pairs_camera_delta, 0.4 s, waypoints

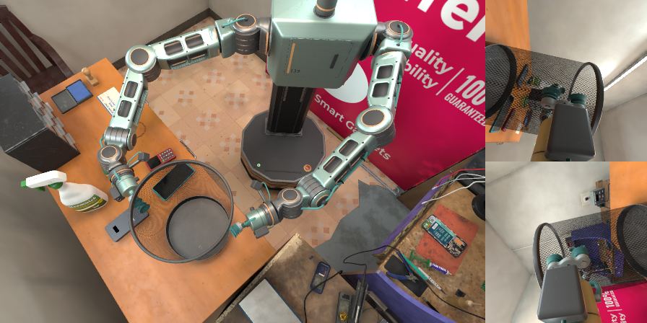R -279 129 738, 59 72 -37, 7 41 91, 40. L -37 189 717, -90 38 -21, 5 -39 -92, 40. Camera 1821, -1 -41 -91

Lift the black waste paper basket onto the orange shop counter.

R: position x=-24 y=-33 z=+31 rotation rx=+0.5 ry=+0.0 rz=+0.5 | L: position x=+45 y=-6 z=+1 rotation rx=+0.1 ry=-0.2 rz=-0.4
